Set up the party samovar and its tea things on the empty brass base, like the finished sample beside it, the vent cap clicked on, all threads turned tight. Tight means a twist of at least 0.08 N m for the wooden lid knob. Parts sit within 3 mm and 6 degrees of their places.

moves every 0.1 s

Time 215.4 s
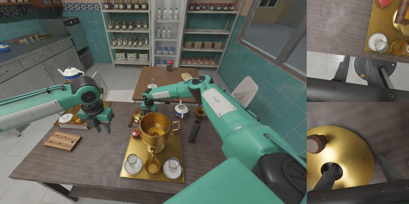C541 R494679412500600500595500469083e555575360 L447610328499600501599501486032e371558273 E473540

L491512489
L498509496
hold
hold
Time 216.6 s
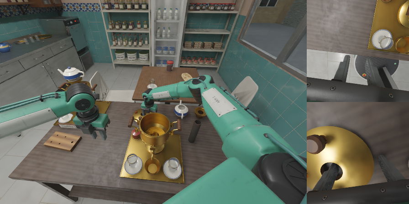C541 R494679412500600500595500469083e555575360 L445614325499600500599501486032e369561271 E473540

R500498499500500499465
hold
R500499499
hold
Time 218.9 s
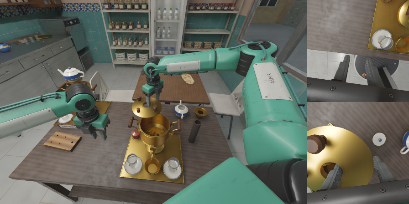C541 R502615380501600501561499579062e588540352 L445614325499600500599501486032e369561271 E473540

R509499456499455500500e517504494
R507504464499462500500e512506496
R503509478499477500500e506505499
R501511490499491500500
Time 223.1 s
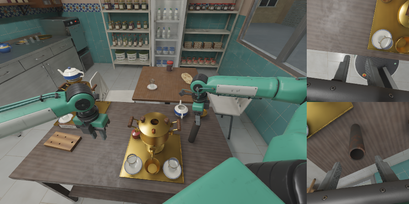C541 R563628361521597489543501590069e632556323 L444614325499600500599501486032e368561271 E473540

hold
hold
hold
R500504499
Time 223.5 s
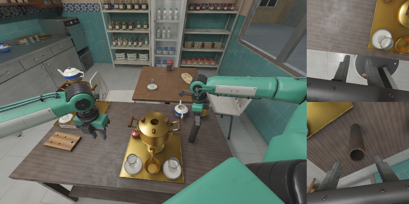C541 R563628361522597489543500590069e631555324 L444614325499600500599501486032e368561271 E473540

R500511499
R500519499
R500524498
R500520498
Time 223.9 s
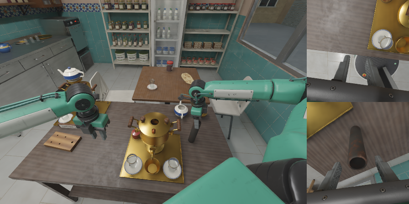C541 R564636361522597489543500590069e630556325 L444614325499600500599501486032e368561271 E473540

R500513499
R499506499
hold
hold
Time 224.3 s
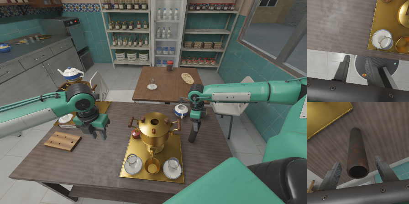C541 R564640361522597489543500590069e629557326 L444614325499600500599501486032e368561271 E473540

R500498499500500500460
R500499499500500500460
R500499499500500500465
hold
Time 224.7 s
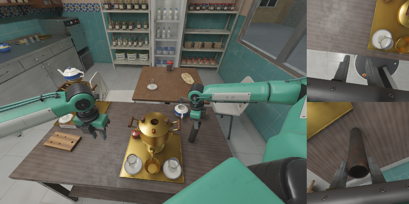C541 R564640361522597489543501590040e630557326 L444614325499600500599501486032e368561271 E473540

hold
hold
R499492498
R499482498
R499467498
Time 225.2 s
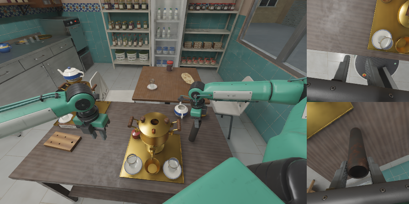C541 R563635361522597489543501590040e630557325 L444614325499600500599501486032e368561271 E473540

R500454498
R499443499
R496437500
R488438504501498500500
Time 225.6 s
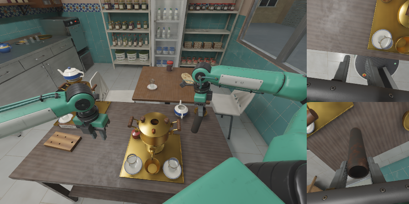C541 R562611362522597489543501590040e632555322 L444614325499600500599501486032e368561271 E473540

R478441509501495500500e483478518
R466449515500492500500e471471528
R457458520500491500500e462470533
R450465519501489500500e456470533
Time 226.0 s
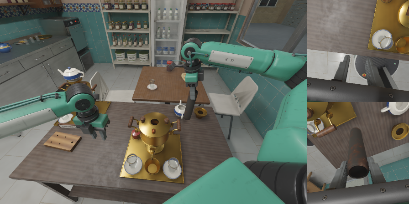C541 R547591370523597492531501595040e621544333 L444614325499600500599501486032e368561271 E473540

R446468514501488500500e452471531
R446469502501487500500e452473526
R447469490501487500500e455469518
R450469477500487500500e458465511
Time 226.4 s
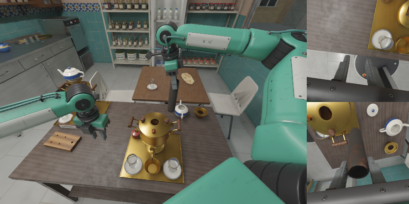C541 R523577369524597497512500599040e601531343 L445614325499600500599501486032e368561271 E473540

R454471466500488500500e463469507
R460478462501489500500e466478506
R465486463500490500500e469483505
R475502473500493500500
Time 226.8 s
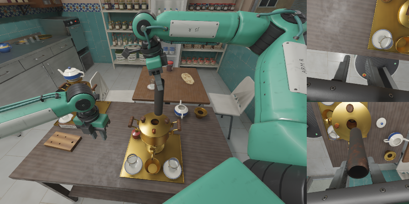C541 R506570355524597501495500600040e587519346 L445614325499600500599501486032e369561271 E472540

R485515484500496500500
R494519492
R499515497
R501507498
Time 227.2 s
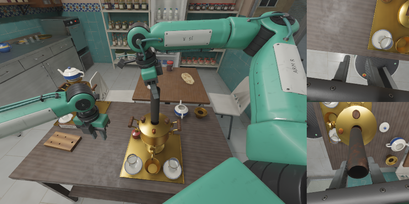C541 R504578352524597501493501600040e583521348 L445614325499600500599501486032e369561271 E473540

hold
hold
hold
R499499499
R499500500
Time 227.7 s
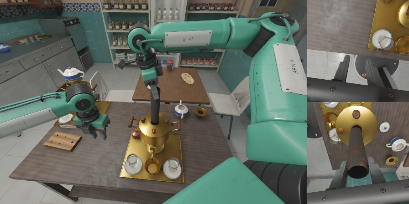C541 R504578352524597501493501600040e583521348 L445614325499600500599501486032e369561271 E473540

R500500500
R500501499
R500503499
R499503500
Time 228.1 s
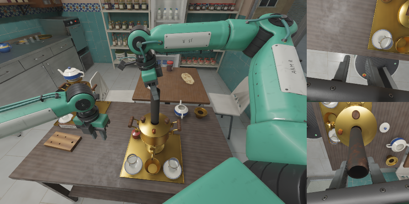C541 R504579352524597501493500600040e583522349 L445614325499600500599501486032e369561271 E473540

R499503500
R500503500
R500503500
R500502499
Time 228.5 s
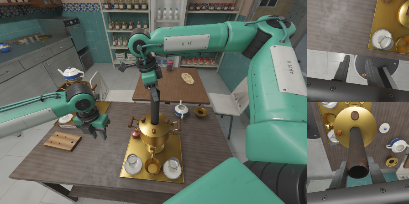C541 R504582353524597501493501600040e583523349 L445614325499600500599501486032e369561271 E473540

R499503499
R499503498
R500503498
R500502499
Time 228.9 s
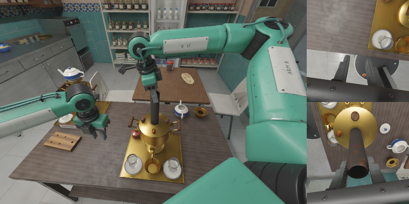C541 R504584353524597501493501600040e583524349 L445614325499600500599501486032e369561271 E473540

R500502499
hold
hold
hold
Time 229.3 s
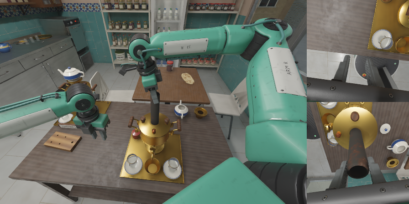C541 R504585353524597501493501600040e583525350 L445614325499600500599501486032e369561271 E473540

R499504498
R499511499e497503502
R500522499e497507504
R500532499e496513506
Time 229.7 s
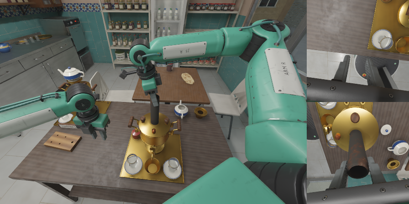C541 R504590353524597501493501600040e583526351 L445614325499600500599501486032e369561271 E473540

R500537499e495516507
R500535499e494516507
R500525499e495511505
R500515498
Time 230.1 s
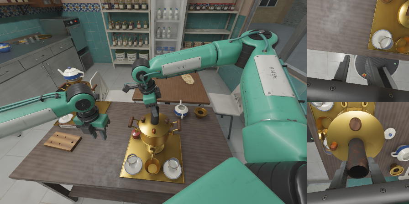C541 R504606353524597501493500600040e581532353 L445614325499600500599501486032e369561271 E473540

R500506498
hold
hold
R499502499
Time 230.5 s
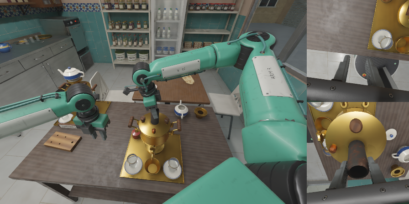C541 R504608353524597501493501600040e581533353 L445614325499600500599501486032e369561271 E473540

R499507499
R499512499
R499515499
R499514499
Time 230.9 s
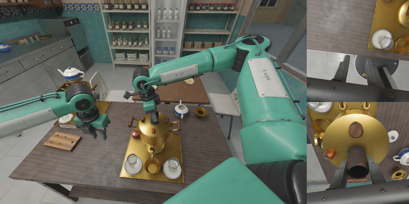C541 R503614353524597501493501600040e580536354 L445614325499600500599501486032e369561271 E473540

R500512498
R500511499
R500507499
R499503499
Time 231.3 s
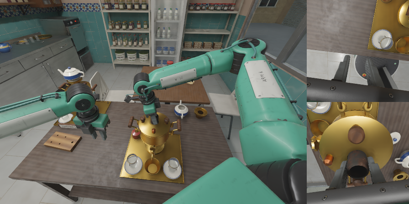C541 R504619353524597501493501600040e579539355 L445614325499600500599501486032e369561271 E473540

R499500499501500500500
hold
R500499499
R500498499500500500500
hold
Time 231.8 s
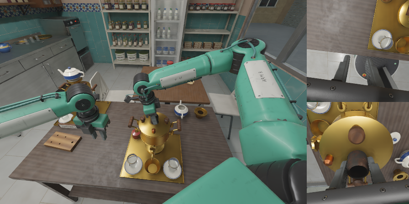C541 R503619353525597501493501600040e579539355 L445614325499600500599501486032e369561271 E473540

hold
hold
R500499499500500500518
hold
hold
